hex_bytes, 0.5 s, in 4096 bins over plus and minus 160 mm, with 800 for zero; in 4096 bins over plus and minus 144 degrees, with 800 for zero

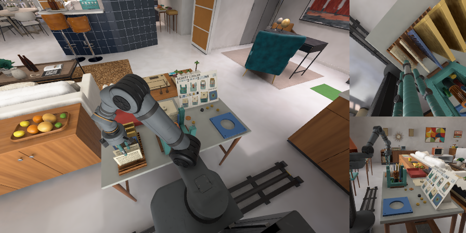R -292 681 351, 0 100 -1, -36 0 93, 32. Base. Camera 853, 0 74 67, 100 0 0

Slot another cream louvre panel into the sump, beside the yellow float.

7F280A8A9800800800BF8800800800
